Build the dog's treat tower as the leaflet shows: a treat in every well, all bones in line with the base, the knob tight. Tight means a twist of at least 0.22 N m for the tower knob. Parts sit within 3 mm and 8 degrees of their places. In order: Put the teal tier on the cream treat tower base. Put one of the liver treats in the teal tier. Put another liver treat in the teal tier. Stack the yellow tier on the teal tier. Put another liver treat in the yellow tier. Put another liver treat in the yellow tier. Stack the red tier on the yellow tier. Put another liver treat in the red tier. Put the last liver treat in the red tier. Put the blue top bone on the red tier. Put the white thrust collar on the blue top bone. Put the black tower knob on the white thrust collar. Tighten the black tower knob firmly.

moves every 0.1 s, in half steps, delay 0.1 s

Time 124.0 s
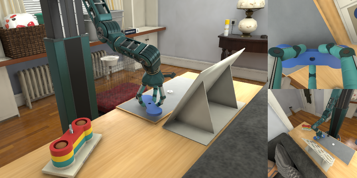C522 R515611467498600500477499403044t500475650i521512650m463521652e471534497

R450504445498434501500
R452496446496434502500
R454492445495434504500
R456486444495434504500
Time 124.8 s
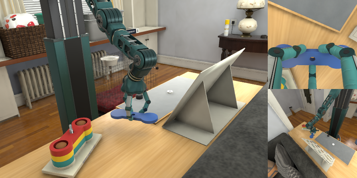C522 R495608443499600496567497426044t500475650i521512650m463521652e474521481

R461458436497434503500
R457450436499434503500
R449446439499434503500
R439442440501434502500
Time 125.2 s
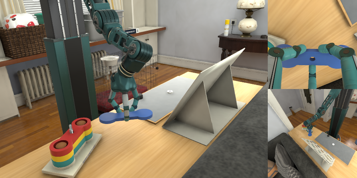C522 R486600429501600495594498467044t500475650i521512650m463521652e470523481

R426442446504434500500
R415444450506434498500
R408448453506434498500
R400454456504434498500
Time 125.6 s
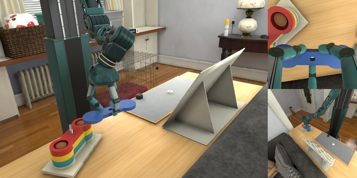C522 R471587417503600498599497514044t500475650i521512650m463521652e461527482

R396460456501436497500
R400470461497442499500
R413478466494452502500
R436492476493466503500
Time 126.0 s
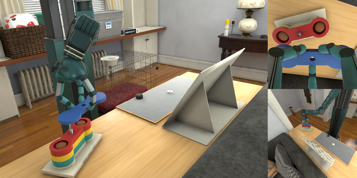C522 R450579408505600502582495557044t500475650i521512650m463521652e449530481

R459504484494480502500
R482506492496490502500
hold
hold
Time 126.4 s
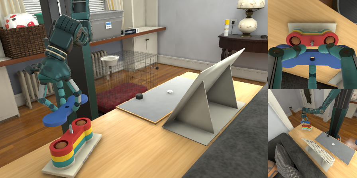C522 R440578404503600499571498571044t500475650i521512650m463521652e444531482

hold
R498518501
R498540501497500497500
R498550501
